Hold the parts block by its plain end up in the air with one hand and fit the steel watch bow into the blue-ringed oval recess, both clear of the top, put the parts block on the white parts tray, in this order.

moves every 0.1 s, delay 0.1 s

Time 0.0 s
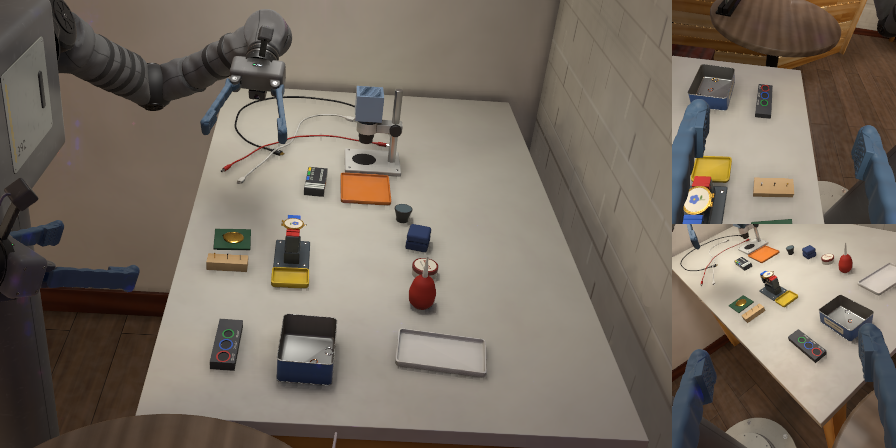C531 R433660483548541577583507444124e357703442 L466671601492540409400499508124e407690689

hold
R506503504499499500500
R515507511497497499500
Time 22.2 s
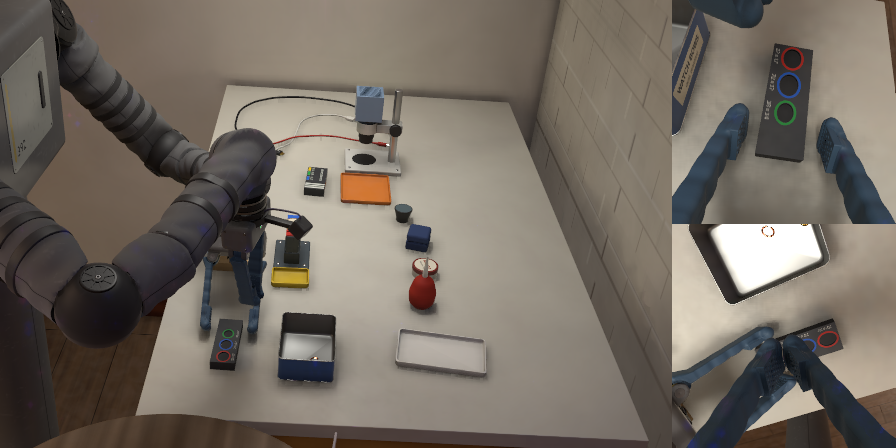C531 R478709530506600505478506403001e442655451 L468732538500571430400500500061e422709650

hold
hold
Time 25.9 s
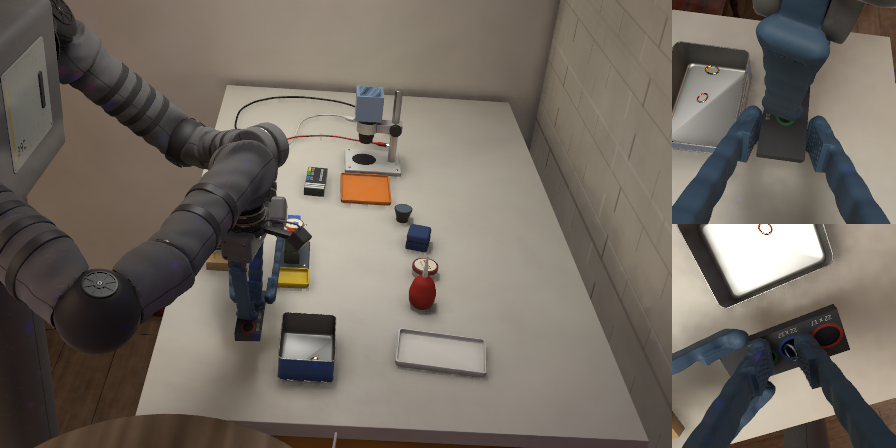C531 R478714530506600504478506403020e441658451 L478716538504571430400505500039e432701648

hold
hold
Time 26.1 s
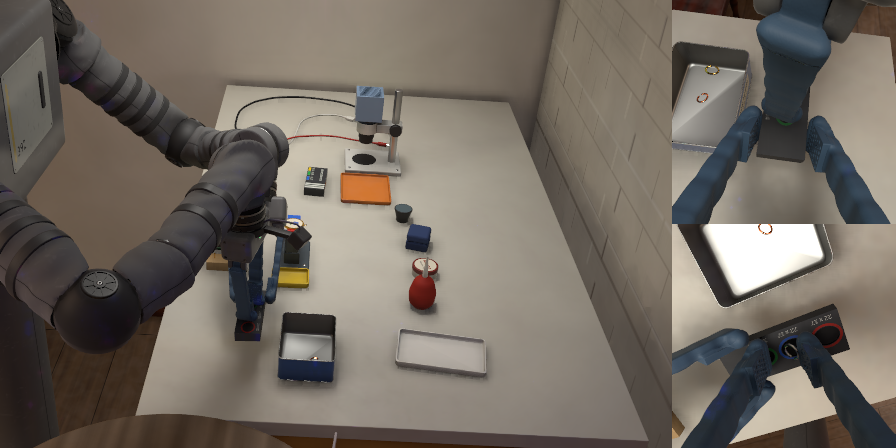C531 R478714530506600504478506403024e441658451 L478716538504571430400505500039e432701648

hold
R500500500500495500500
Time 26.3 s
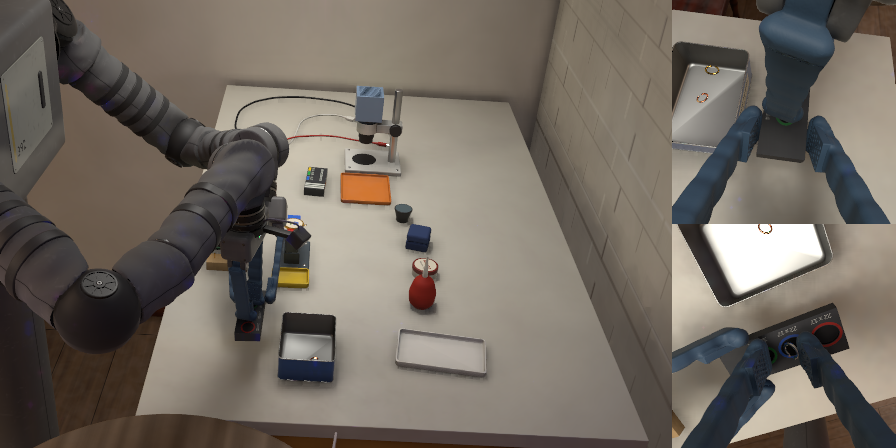C531 R478714530506600504478506403024e441658451 L478716538504571430400505500039e432701648

R500500500500489500500
R500500500499484500500
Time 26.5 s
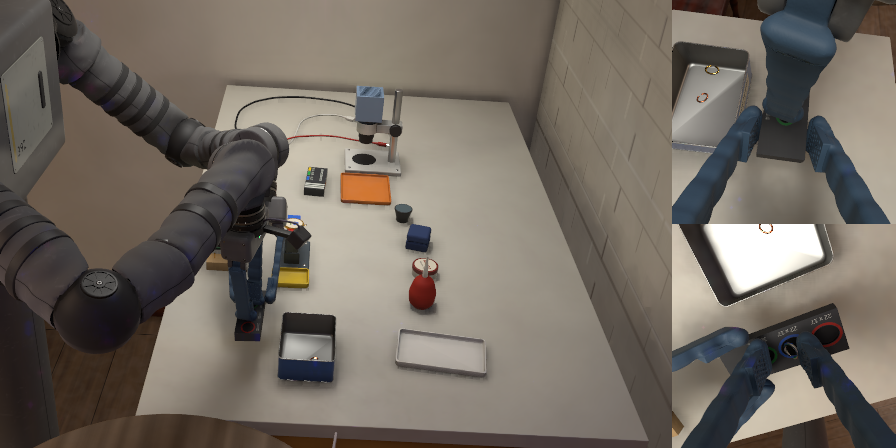C531 R478714530506600505485506401024e441657451 L478716538504571430400505500039e432701648

R501500500499483500500
R501500499499487500500
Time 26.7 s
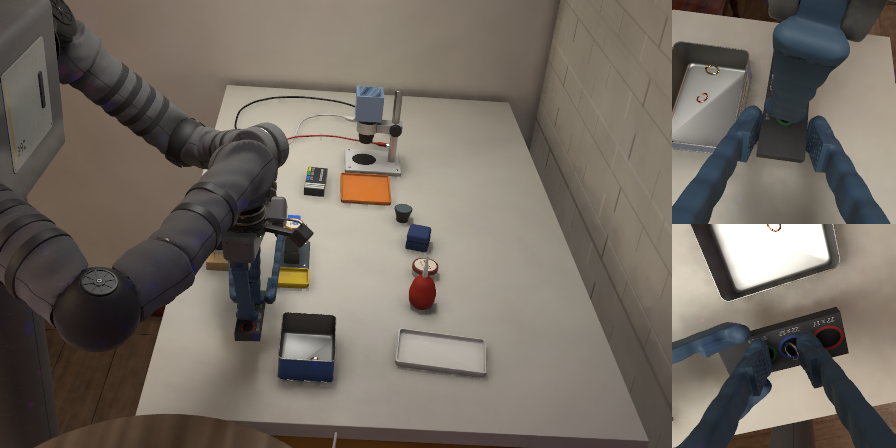C531 R478714530505600504495505400024e442656451 L478716538504571430400505500039e432701648

R500500498
R499500497
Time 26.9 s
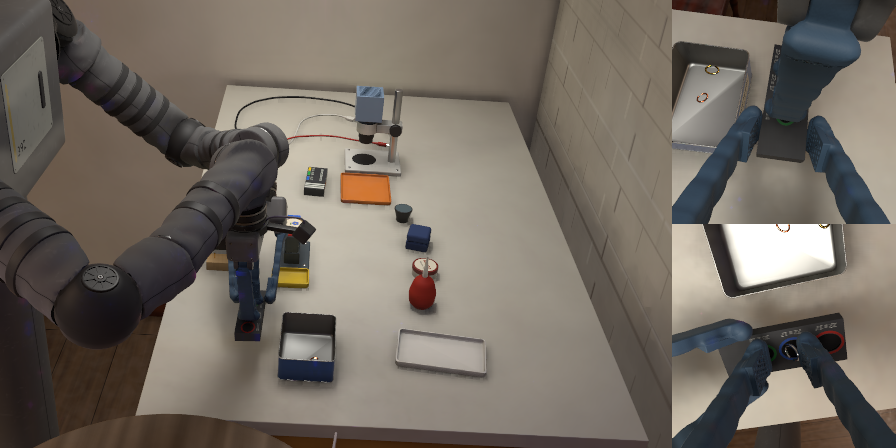C531 R478714530505600504498505400024e442656451 L478716538504571430400505500039e432701648

R500500496
R500500496
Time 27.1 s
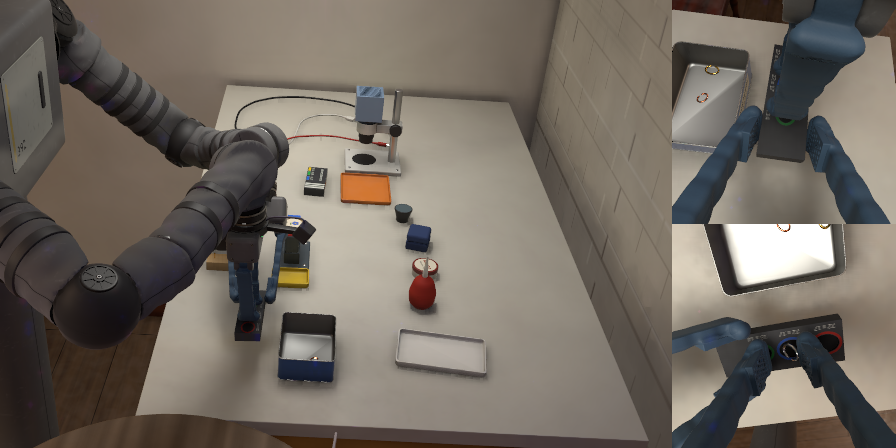C531 R478714529505600504499504400024e441655450 L478716538504571430400505500039e432701648

R500500496
R500500497498500500500
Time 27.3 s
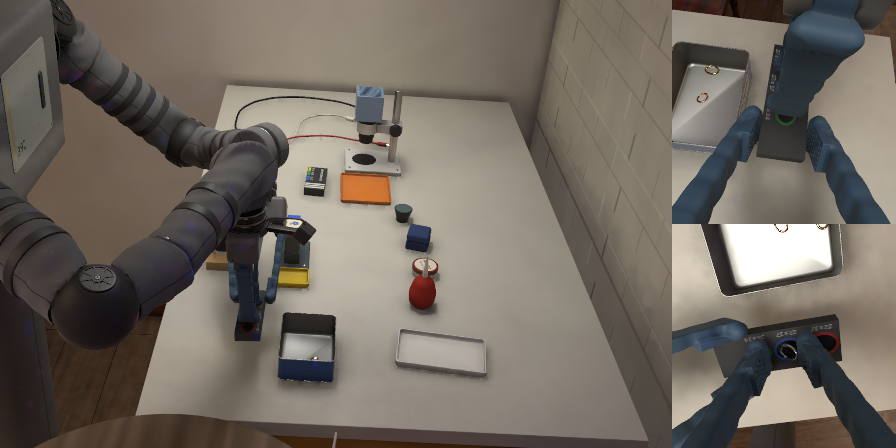C531 R478714528505600504499504400024e441655450 L478716538504571430400505500039e432701648

R500500497496500500500
R501500498496500500500
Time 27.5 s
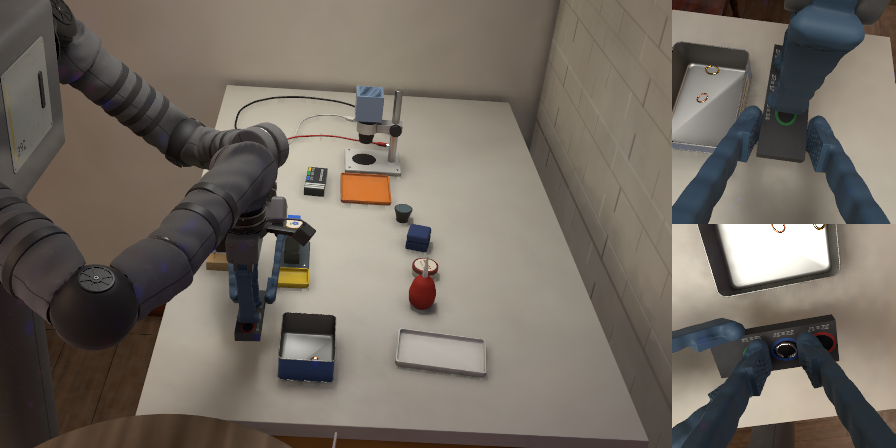C531 R478714528505600502499502400024e441655450 L478716538504571430400505500039e432701648

R500500499497500500483
R500501500
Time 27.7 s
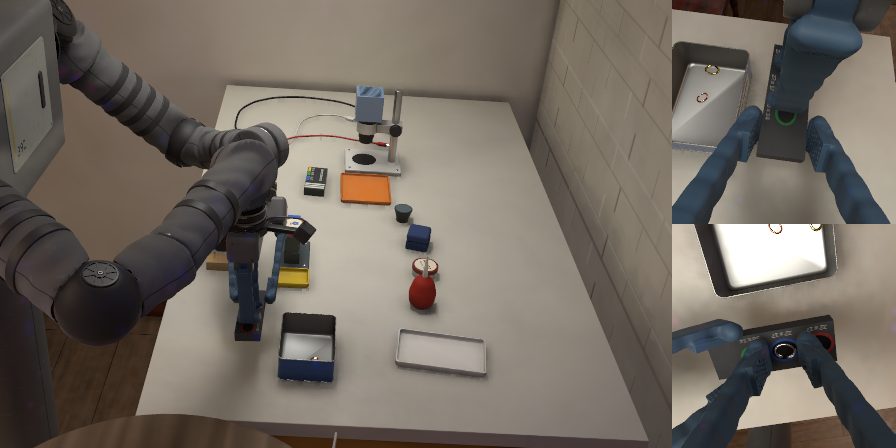C531 R478714528505600501499501400024e442654451 L478716538504571430400505500039e432701648

hold
R500502501
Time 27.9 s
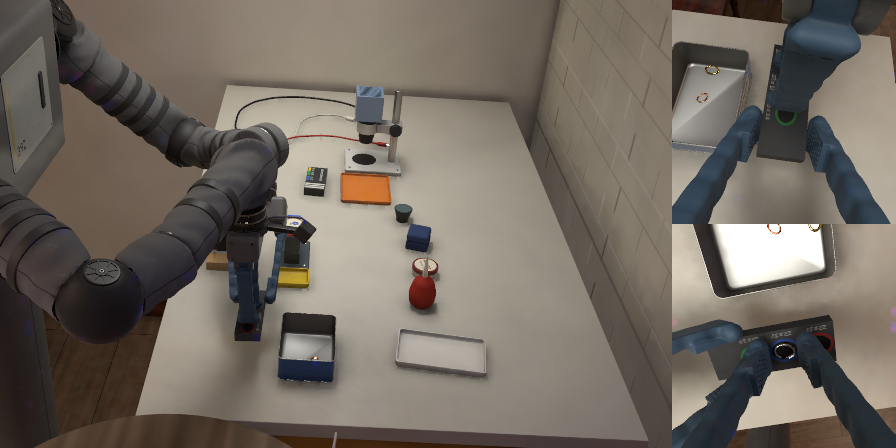C531 R478714528505600500499500400004e442654451 L478716538504571430400505500039e432701648

R500503500
hold
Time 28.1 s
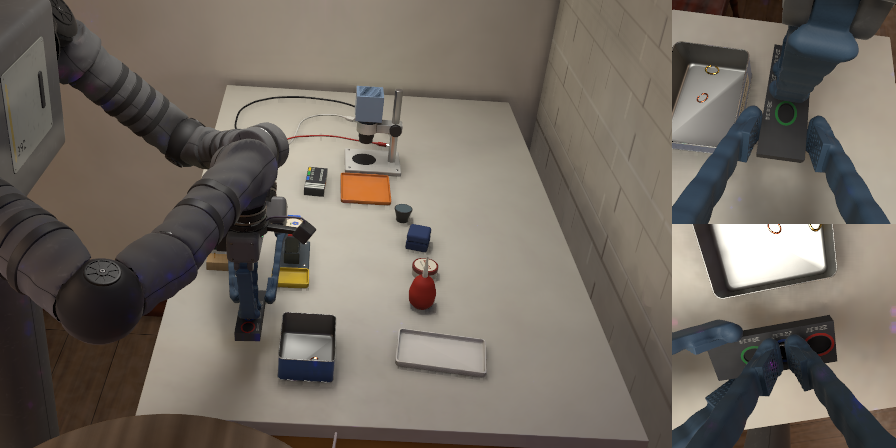C531 R478715528505600500499500400004e442654451 L478716538504571430400505500039e432701648

R500501500
R500498500
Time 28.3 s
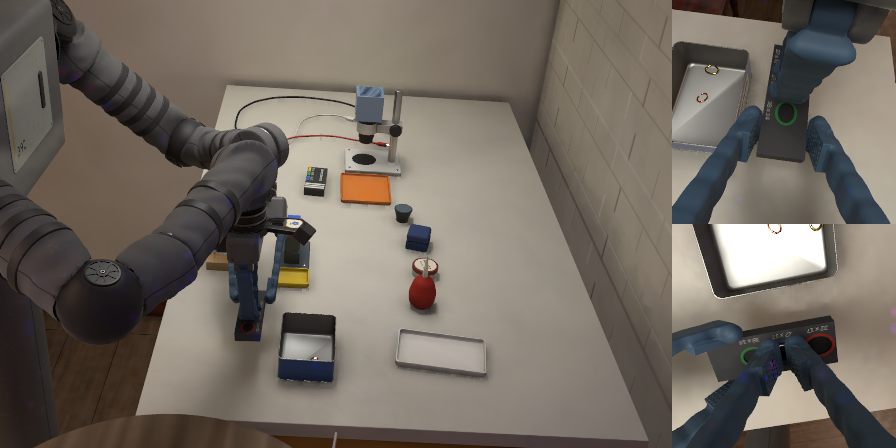C531 R478715528505600500499500400004e442654451 L478716538504571430400505500039e432701648

R500495500500500500522
R500490500
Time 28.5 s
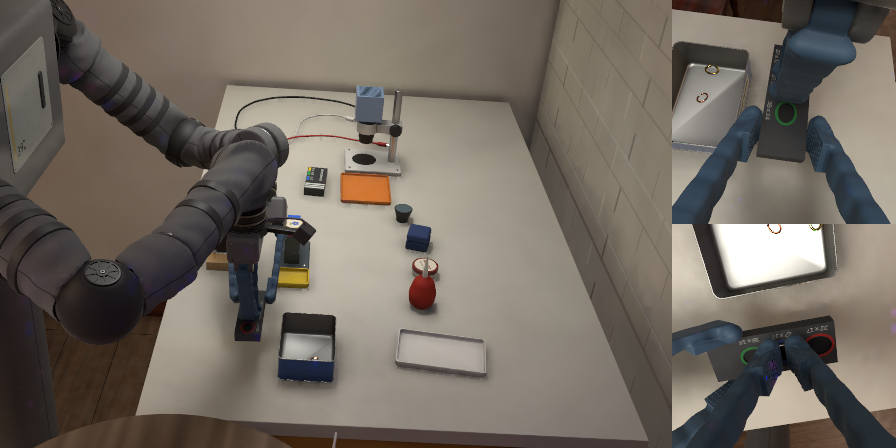C531 R478714528505600500499500400004e442654451 L478716538504571430400505500039e432701648

R499487500
R499488500
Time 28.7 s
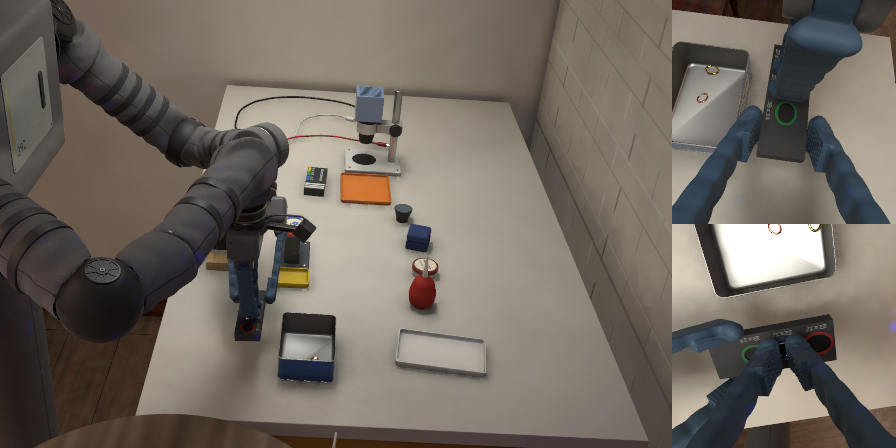C531 R478712528505600500499500400024e442653451 L478716538504571430400505500039e432701648

R499491500
R500495500
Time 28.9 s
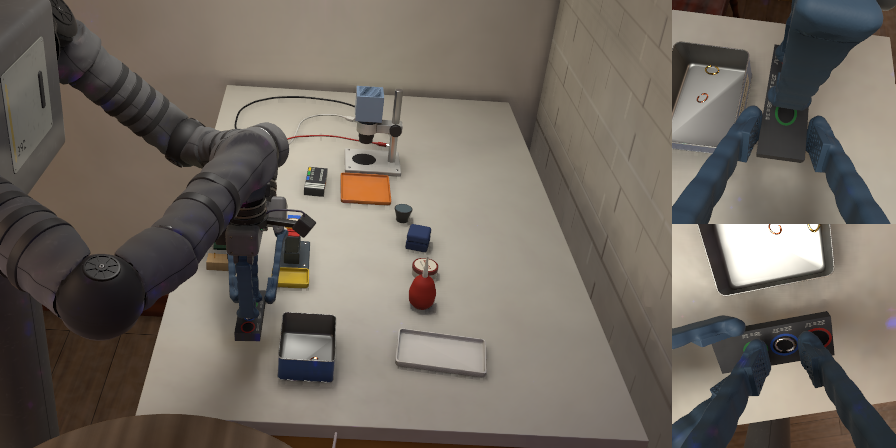C531 R478710528505600500499500400026e443652451 L478716538504571430400505500039e432701648

hold
hold
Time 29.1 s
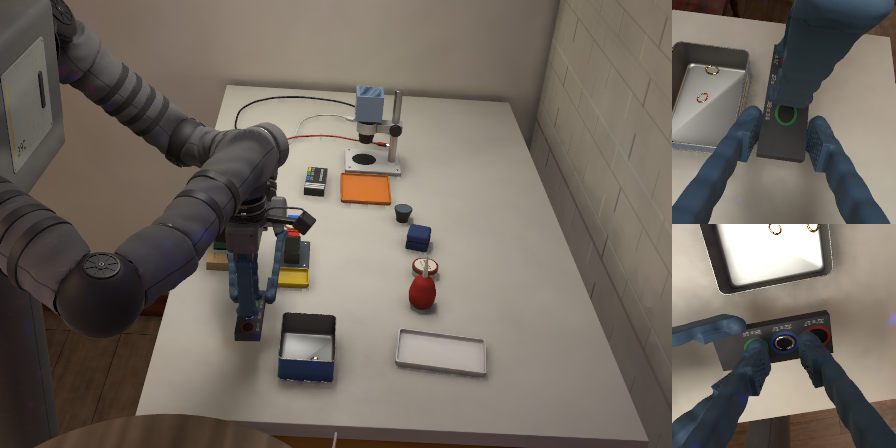C531 R478710528505600500499500400026e443652451 L478716538504571430400505500039e432701648

hold
R500489496e499497498
R500478490500500499500
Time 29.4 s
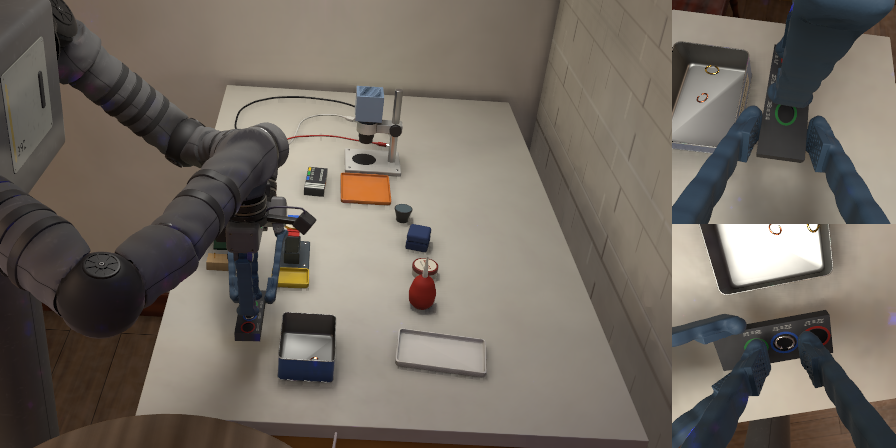C531 R478710528505600500499500400026e443651451 L478716538504571430400505500039e432701648

R500468477499501493500
R499466463499502487500 L502499500
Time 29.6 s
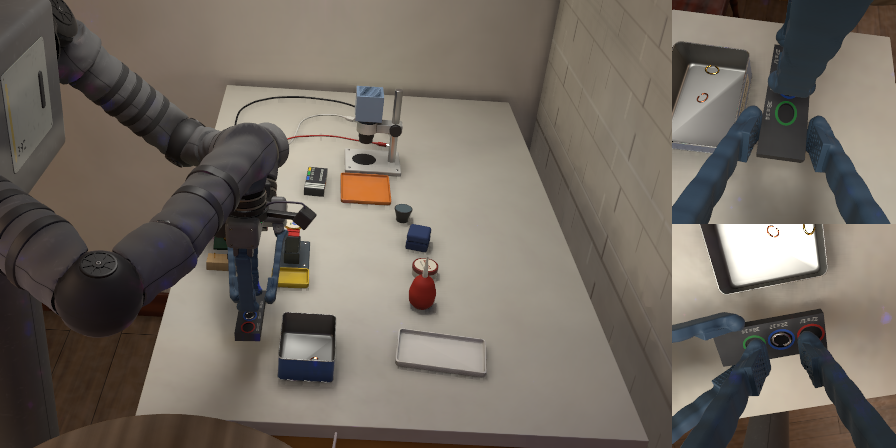C531 R478703524509600500498500400026e442649449 L478716538504571429400505500039e432701648

R500471450498504480500 L513496499500499500500
R500478442498504475534 L527491498500496500500
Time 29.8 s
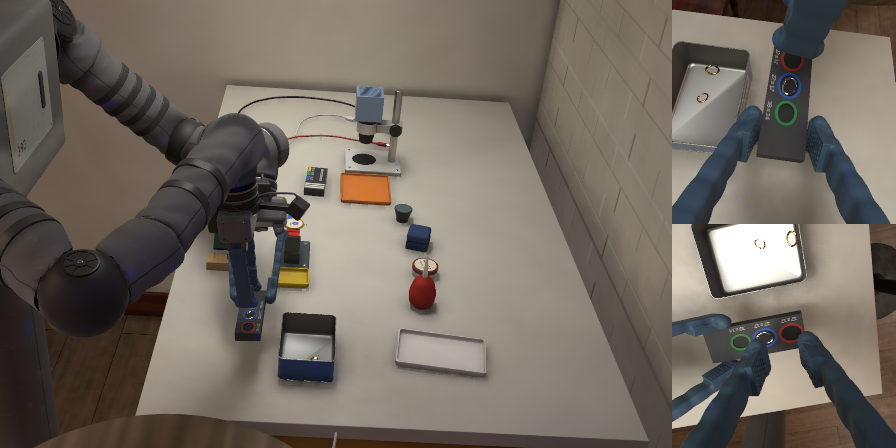C531 R478699516520598499496500400026e436646441 L480715538504571430400505499039e433701648

R500484438497505472500 L543489496500489500500e513492484
R500486438497505471500 L552490495500481500500e511496480
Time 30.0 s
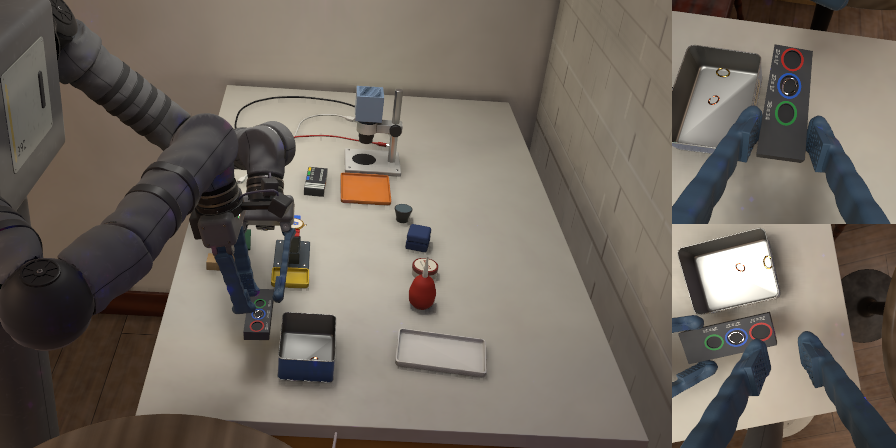C531 R478697508532595498494500400026e427645433 L485714538506571430400505496039e435699646

R499486441497504472500 L553494496500475500500e507499481
R500487447498504475500 L549497496499472500500e507496488
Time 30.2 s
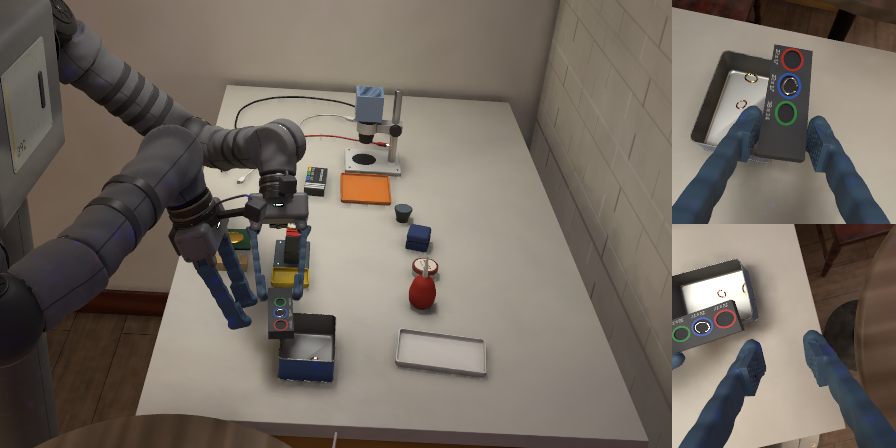C531 R479694498547588496492500400059e416645425 L494712537514571431401504484039e437698643

R499489457498503480500 L545499497499470500500e509492494
R499492469498502485500 L542500498499470500500e512487497
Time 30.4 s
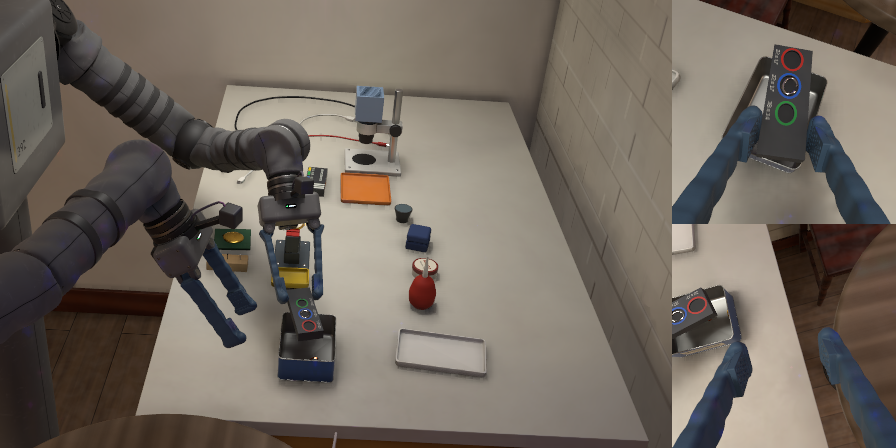C531 R478692490557582494489500401060e405645419 L501712537525571434405504468039e438697641

R500495481 L541500498499470500500e515484496
L541500499499470500500e517481494
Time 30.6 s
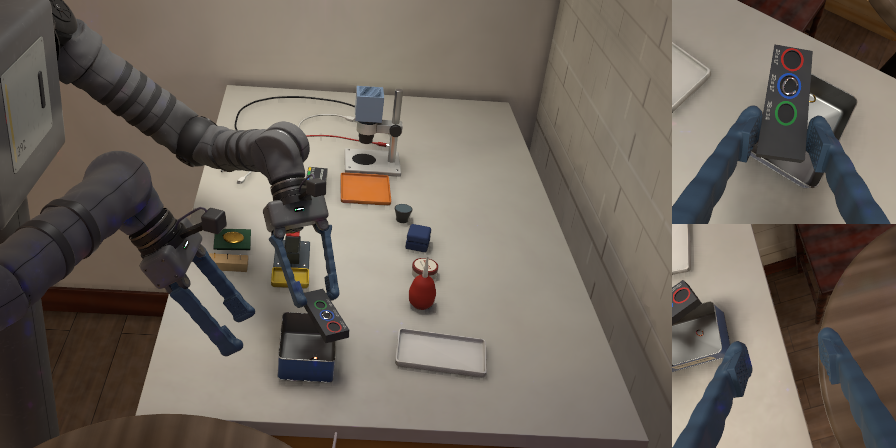C531 R478691486563577493489500401060e399644417 L510712536538571441414503449039e440695641

L541500498499470500500e524470495
L540500498499470500500e534452498
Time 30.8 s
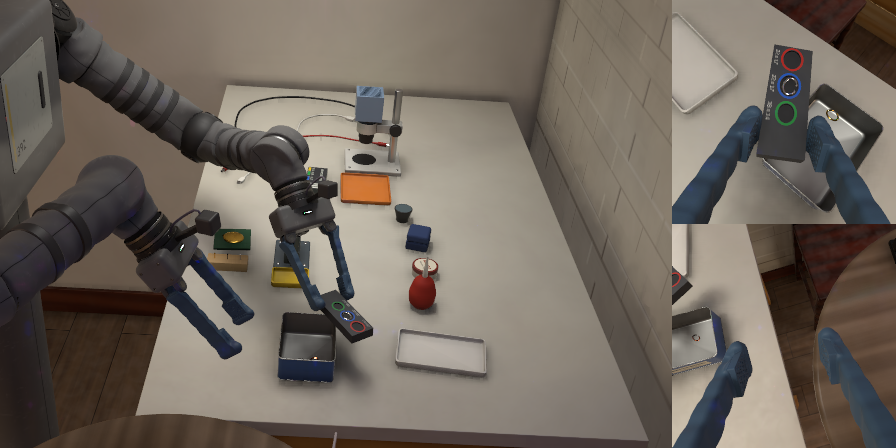C531 R479691485563577493489500401060e398644416 L515713536545571446421503438039e444691640

L540500498499470500500e541434497
L540501500499470501500e541426490
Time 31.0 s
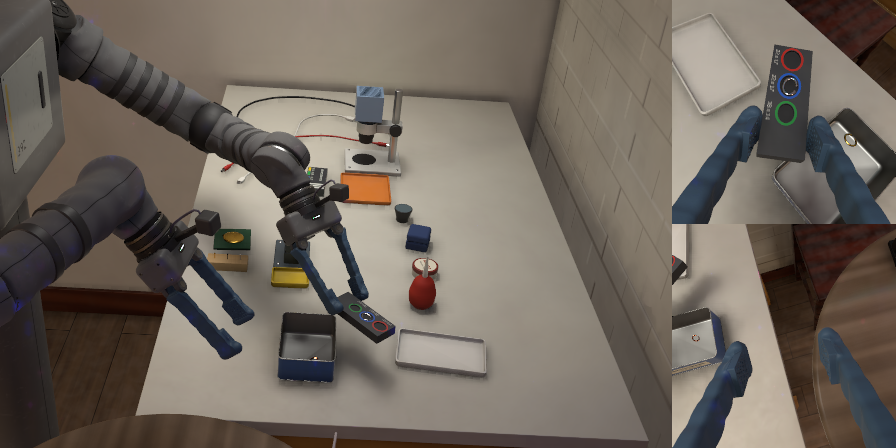C531 R479691485563577492489499401060e398644416 L521713535554570454433503426039e450682639

L541501501499470501500e535428478
L541501502499470501500e527438466
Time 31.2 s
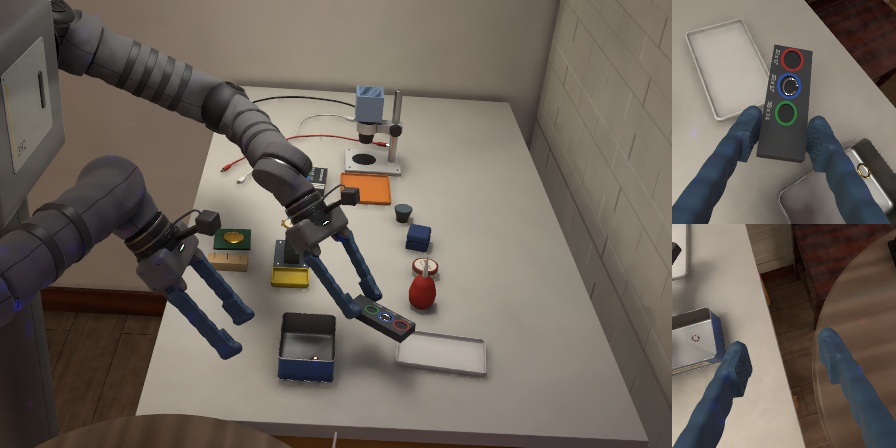C531 R479691485563577492489499401060e398644416 L528713535560571463446502416039e456670637

L541501501499470501500e519451456
L541503501499471501500e511465449
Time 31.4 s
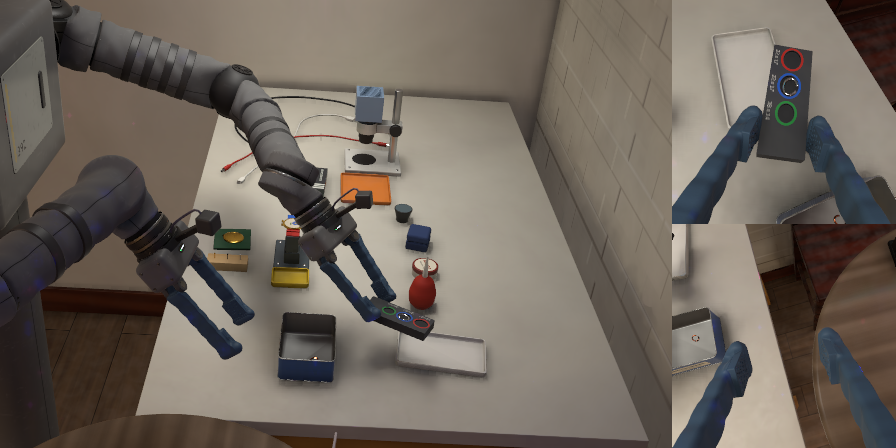C531 R479691485563577492489499401060e399644417 L536714536566571476464501407039e460661630

L541510499499473501500e505477443
L540517499499476500500e499486441
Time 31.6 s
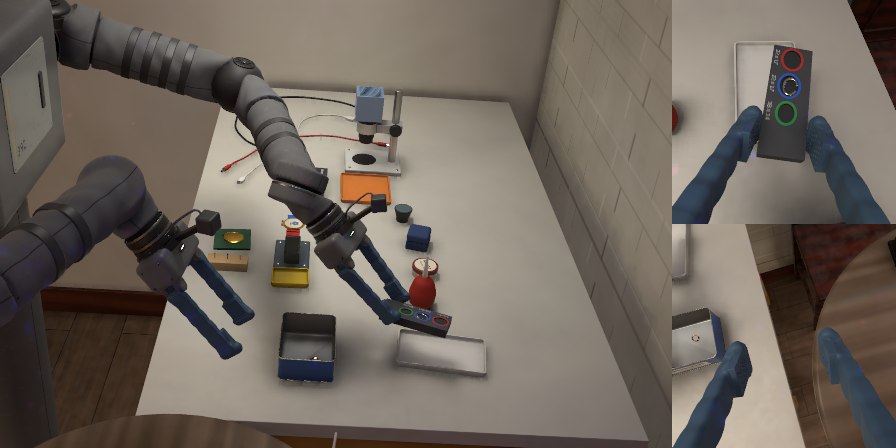C531 R479691485563577492489499401060e399644417 L543715536568571486479500402039e461657622

L532522498500483500500e496493451
L522522499e496497464
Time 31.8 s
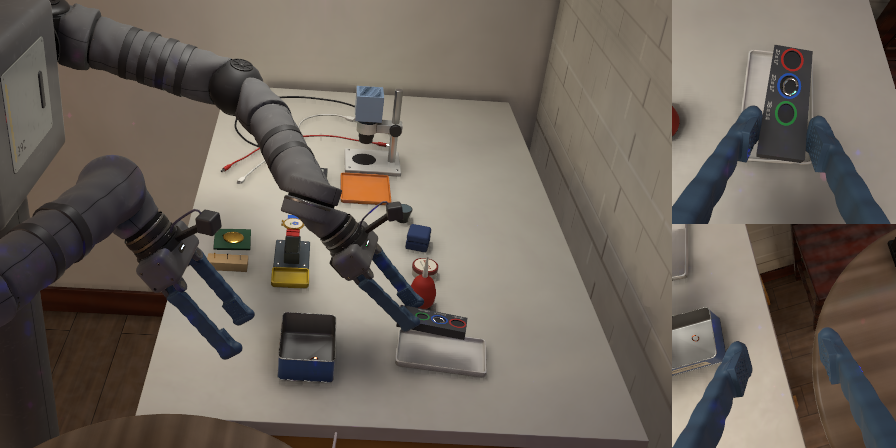C531 R479691485563577492489499401060e399644417 L548719536570571493489501401039e461655612

L512515499e497500481
Le498500492
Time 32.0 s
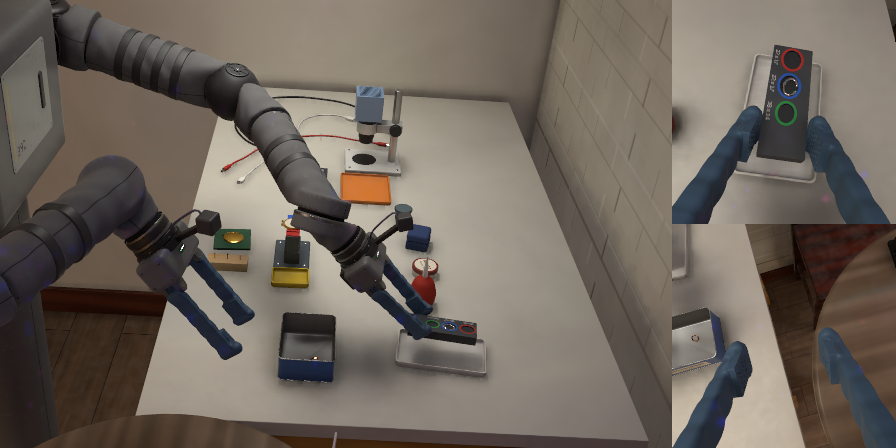C531 R479691485563577492489499401060e399644417 L550721536570571494490501400039e461655608

hold
hold
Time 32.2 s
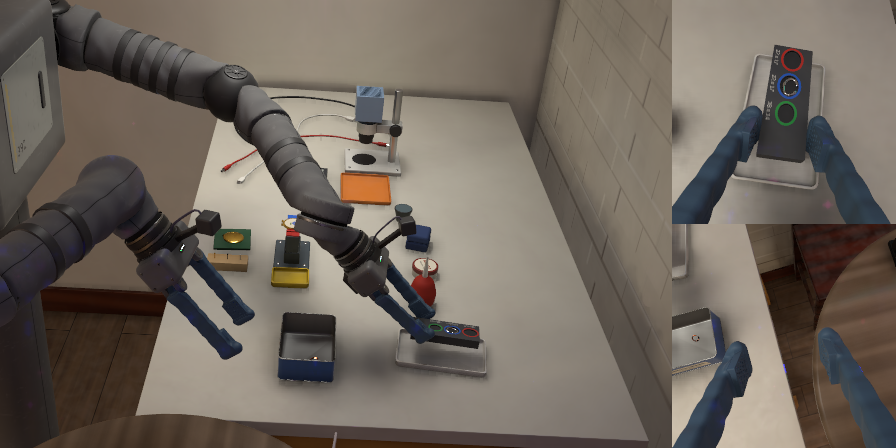C531 R479691485563577492489499401060e398644416 L551722536570571494490501400039e460655607

hold
L499509499499499500500e499502497
L499518498e498504493
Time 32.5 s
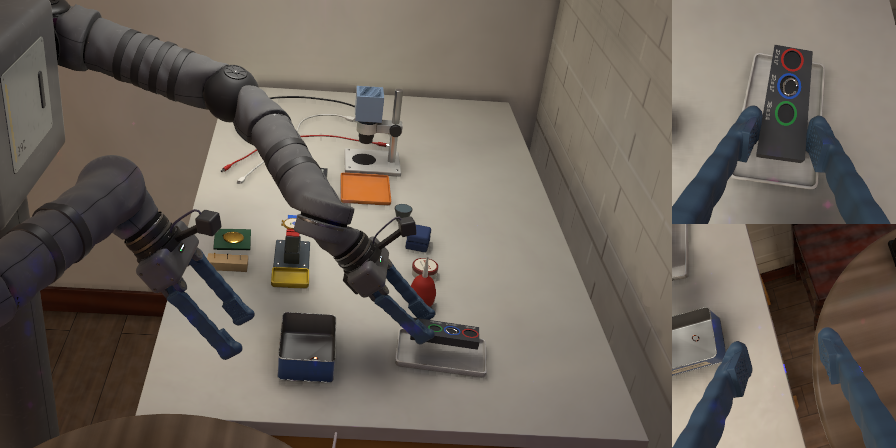C531 R479691485563577492489499401060e398644416 L551722536570571494490501400039e460655607

L499525498499499499500e497504490
L500524498e497503489
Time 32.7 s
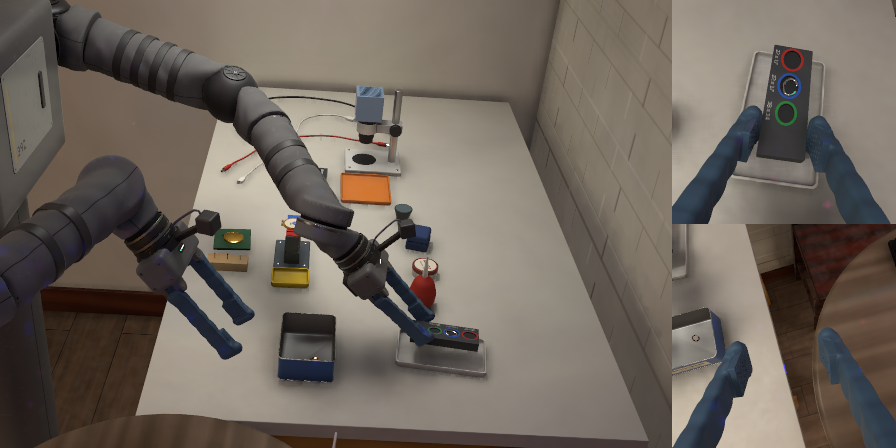C531 R479691485563577492489499401060e398644416 L550725535570571494491500400039e460656606

L500518499e498500491
Le499498494
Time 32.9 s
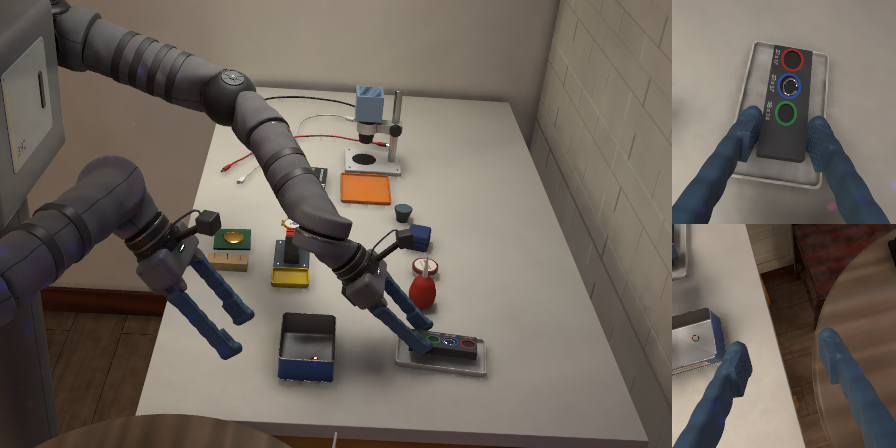C531 R479691485563577492489499401060e398644416 L550730535571571493491500400039e459656604

L500505501
Le500495498
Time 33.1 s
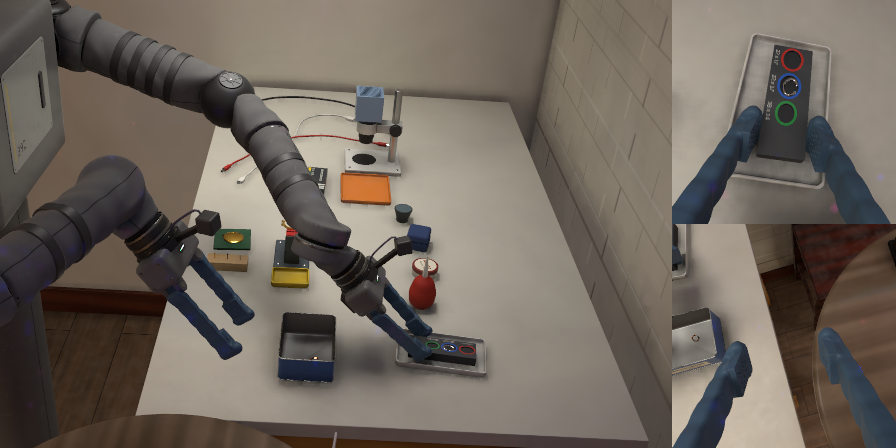C531 R479691485563577492489499401060e398644416 L551730535571570494491500400039e459656603

L499502500500500501500
hold
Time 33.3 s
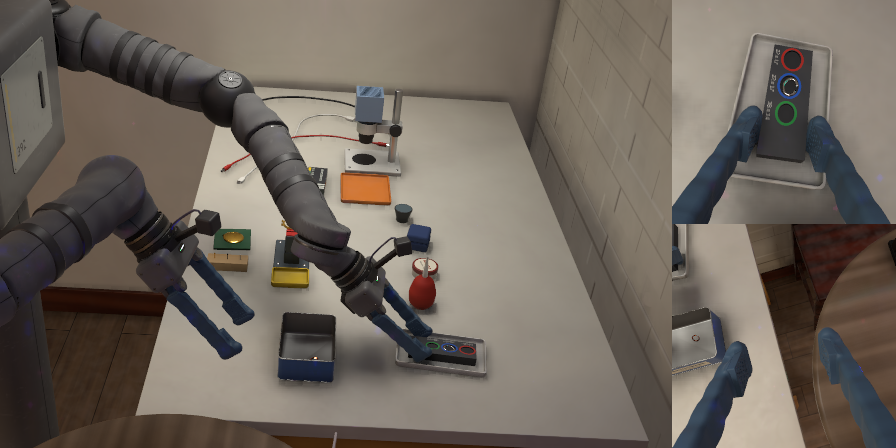C531 R479691485563577492489499401060e398644416 L551731535571570493491500400039e459655603

hold
hold
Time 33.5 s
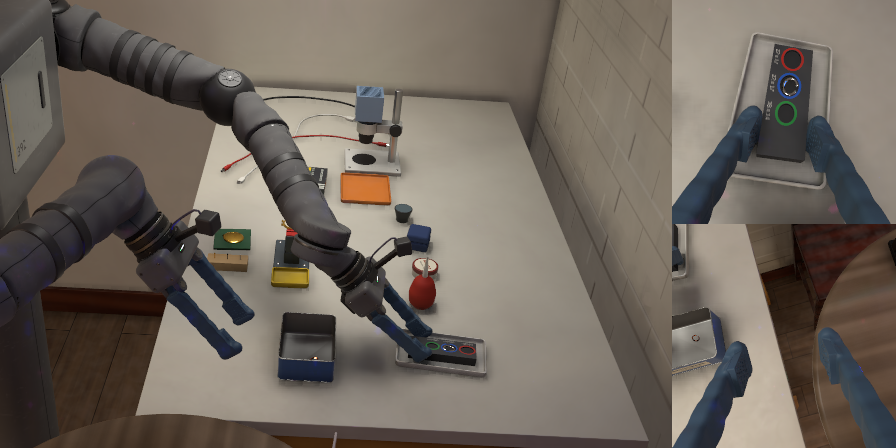C531 R479691485563577492489499401060e398644416 L550731535571571494491500400039e459654603

L500501500500500501510
L500501500500500501508
hold
